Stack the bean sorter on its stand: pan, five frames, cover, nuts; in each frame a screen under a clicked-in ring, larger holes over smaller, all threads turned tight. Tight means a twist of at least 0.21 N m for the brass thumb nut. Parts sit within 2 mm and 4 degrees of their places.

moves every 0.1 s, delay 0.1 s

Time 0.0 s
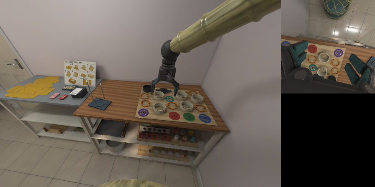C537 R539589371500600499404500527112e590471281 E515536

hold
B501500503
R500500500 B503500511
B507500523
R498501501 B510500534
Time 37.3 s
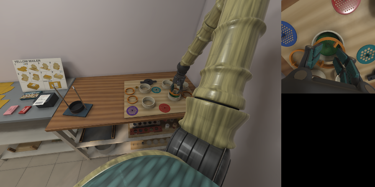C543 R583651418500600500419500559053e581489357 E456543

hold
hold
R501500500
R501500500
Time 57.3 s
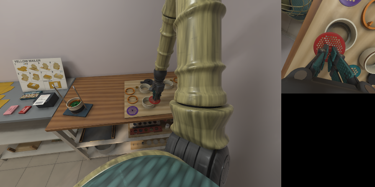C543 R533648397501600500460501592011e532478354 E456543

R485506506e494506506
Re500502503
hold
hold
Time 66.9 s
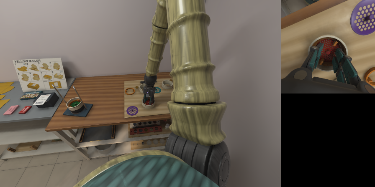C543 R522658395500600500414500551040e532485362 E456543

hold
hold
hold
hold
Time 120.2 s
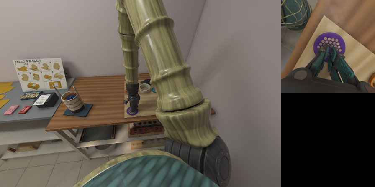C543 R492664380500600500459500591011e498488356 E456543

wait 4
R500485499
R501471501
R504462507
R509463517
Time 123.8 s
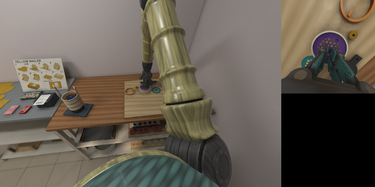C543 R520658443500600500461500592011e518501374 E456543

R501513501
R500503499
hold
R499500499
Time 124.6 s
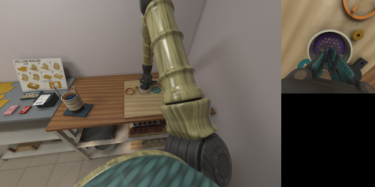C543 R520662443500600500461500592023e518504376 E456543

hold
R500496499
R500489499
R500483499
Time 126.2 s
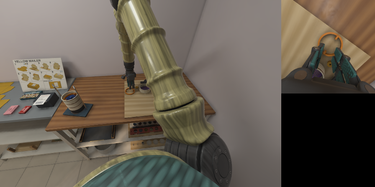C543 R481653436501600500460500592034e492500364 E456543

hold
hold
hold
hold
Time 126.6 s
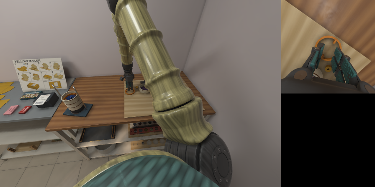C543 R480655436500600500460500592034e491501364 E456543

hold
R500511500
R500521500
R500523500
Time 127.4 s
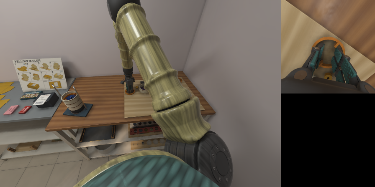C543 R480665436500600500460500592037e490508369 E456543

hold
hold
hold
hold
R500487499
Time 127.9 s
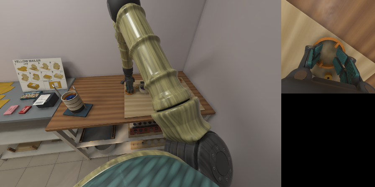C543 R480665436500600500460500592053e490507369 E456543

R501473499
R505463500501498500500
R511461501500494500500
R521475505500489500500
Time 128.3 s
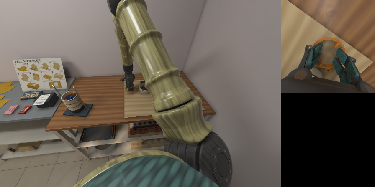C543 R482653437500600501458500591053e494498363 E456543

R531492508500485500500
R535501509499483500500
R535500508500483500500
R534499507500483500500
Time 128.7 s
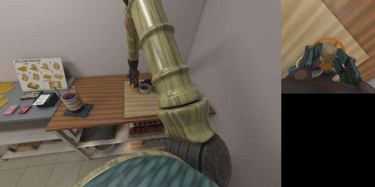C543 R495649439500600500438500579053e509495366 E456543

R534499506500483500500
R535500507500483499500
R533501508500484499500
R526504506500487500500
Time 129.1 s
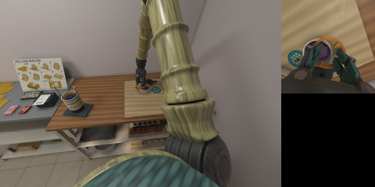C543 R510649443500600500420500560053e524495371 E456543

R519507503501490500500e523505508
R510505502
R502501500500499500500
hold
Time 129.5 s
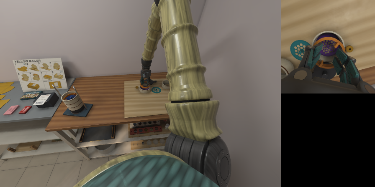C543 R517651444500600500413500550053e530497373 E456543

R499498499
hold
hold
hold
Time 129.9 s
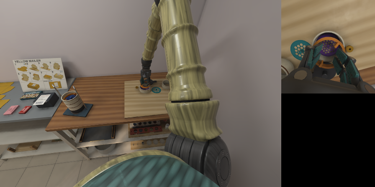C543 R517651444500600500413500550053e530497373 E456543

R498501494
R497503490
R498505492
R499506496
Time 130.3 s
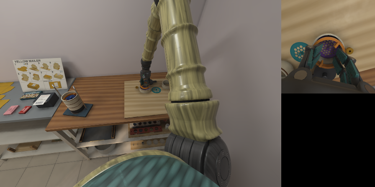C543 R517652442500600500413500550053e530497373 E456543

R500507500
R500507500
R500509499
R500512499
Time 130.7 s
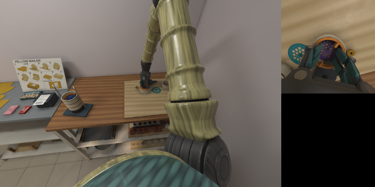C543 R517656442500600500413500550053e529499374 E456543

R500514500
R500513500
R500508499
hold
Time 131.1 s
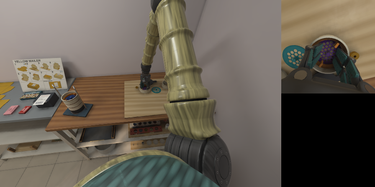C543 R517662442500600500413500550053e528503377 E456543

hold
R500500499500500500490
R500500500500500500490
R500499500500500500490
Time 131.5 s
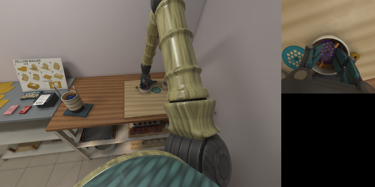C543 R517662442500600500413500550044e528503377 E456543

R500499499501500500492
R499499499
hold
hold
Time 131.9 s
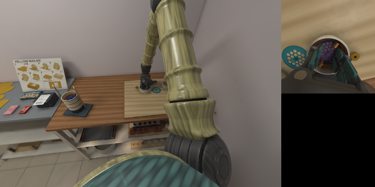C543 R516661442500600500413500550040e528502377 E456543

hold
R500493500
R500488499
R500490499
R500497499500500500527
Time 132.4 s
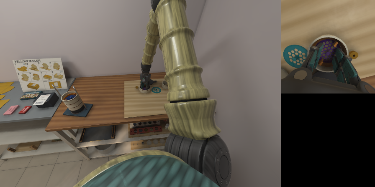C543 R517659442500600500413500550040e529500375 E456543

hold
hold
hold
hold
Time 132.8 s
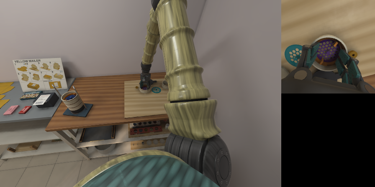C543 R517659441500600500413500550064e529500375 E456543

R499502499
R500507500
R500512500
R500516500
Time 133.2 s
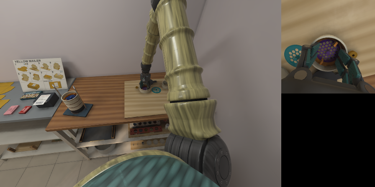C543 R516659442500600501413499550064e528502377 E456543

R500517500
hold
R500508500
R500501500500500501497
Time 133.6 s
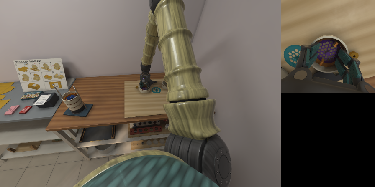C543 R516660443501600500413501550066e528502377 E456543

R500498500
R500496500501500500505
R500491499
R500487499
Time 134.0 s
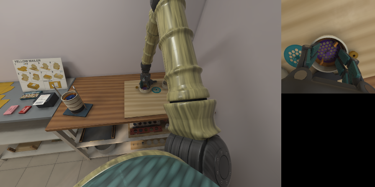C543 R517659442501600500413501550066e528500375 E456543

R500490499
hold
hold
hold
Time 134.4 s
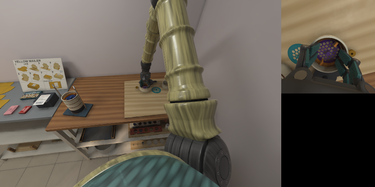C543 R517656442500600500413500550067e528499374 E456543

hold
hold
hold
R499485499
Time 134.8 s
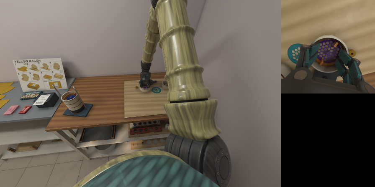C543 R517656442500600500413500550067e528499374 E456543

R497471498
R485465494500498500500
R471467490500497500500e491481481
R458475489500496500500e482485483
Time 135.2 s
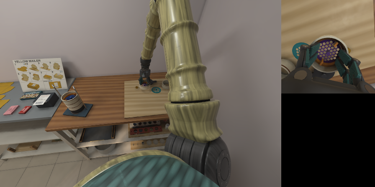C543 R512644440500600500412500548068e526490367 E456543

R452484487500495500500e474490485
R450488485500495500500e472493486
R448487484500495500500e472494486
R449486484500495500500
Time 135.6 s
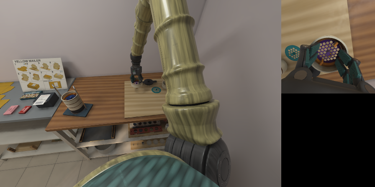C543 R491637435500600500409500542068e514486360 E456543

R449486485499495500500
R450487486499495500500
R450487486500495501500
R449486485500495501500
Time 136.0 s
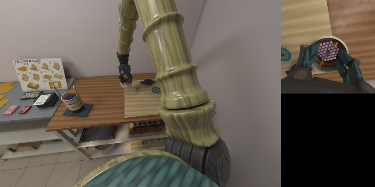C543 R469632428501600500406501535068e502485353 E456543

R450486485500495500500
R450487485500495500500
R450487485500494501500
R450487486500494501500
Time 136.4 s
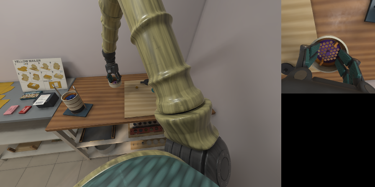C543 R447626422501600500404501527068e491485347 E456543

R451487486500495500500
R449487486500495500500e479504490
R448487486500495501500
R450489488500496501500
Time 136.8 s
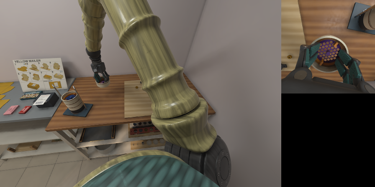C543 R424621416501600500402501519068e481487342 E456543

R450490491500496500500
R447492494500497500500
R446494496500498501500
R447497497
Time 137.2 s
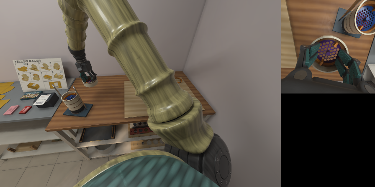C543 R401617413501600500401501514068e468494339 E456543

R452498495
R463500479
R475500463
R486500453
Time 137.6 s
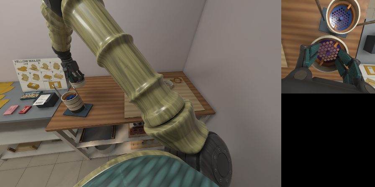C543 R382617406500600499401500514068e459499333 E456543

R492499454
R495501461500499500500
R496501471
R498500485
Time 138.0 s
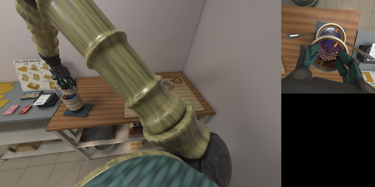C543 R378617389500600501401500513068e457493323 E456543

R499499495
hold
hold
hold
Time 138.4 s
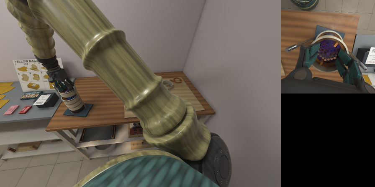C543 R378617386500600500401500513068e457493322 E456543

R500501493
R499503488
R499505491
R500506496
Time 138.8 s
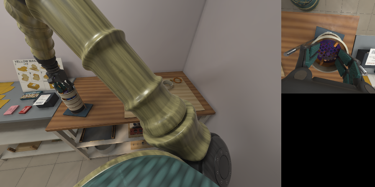C543 R378618383500600500401500513068e456493321 E456543

R500506500
R500505501
R500504500
R500503499
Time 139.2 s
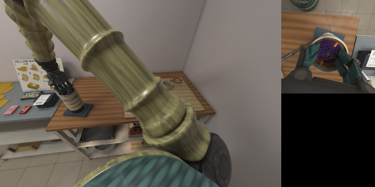C543 R378621383500600500401500513068e455494321 E456543

R500502499
hold
R500500500500500500490
R500499500500500500490
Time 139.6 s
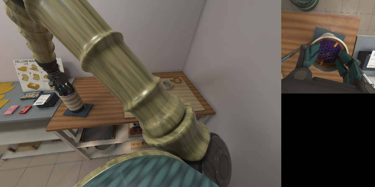C543 R378622383500600500401500513067e455494321 E456543

R500499500500500500490
hold
hold
hold
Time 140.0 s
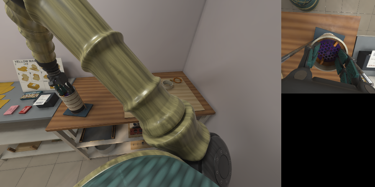C543 R378622383500600500401500513057e455494321 E456543

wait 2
R500486499
R501473502500500500495
R503470513
R505477527
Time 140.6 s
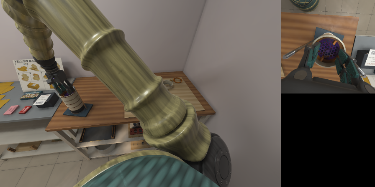C543 R378614384500600500401500513052e458491321 E456543

R506488542
R507497551
R513501552
R521501545e514510531
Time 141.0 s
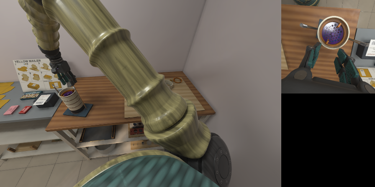C543 R381610402500600500401500513052e461496333 E456543

R536500528
R548501510501501500500
R553501501501504500500
R553504499500506500497
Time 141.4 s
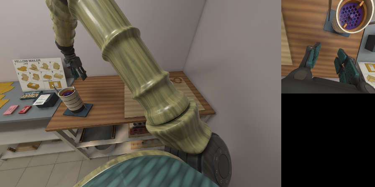C543 R398610413500600500401500514052e471490337 E456543

R553509503500508500500
R553512506500509500500
R552512508500511499500
R551512509500512499497
